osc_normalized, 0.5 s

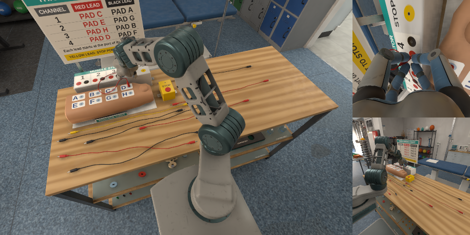R 735 180 954, 61 11 -78, -56 77 -32, 13, tips 0 -18 157, 14 0 155, 0 13 155, -17 0 156. Base. Head -18 56. Camera 8 141 1526, 53 -17 -83, -31 -95 0

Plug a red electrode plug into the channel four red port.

[0.018, 0.024, -0.026, -0.013, 0.004, 0.000, 0.90, 0.000, 0.000, 0.000, 0.000, 0.000, 0.000, 0.000, 0.000, 0.000, 0.000, 0.000, 0.000, 0.000, 0.000, 0.000, 0.000, 0.000]
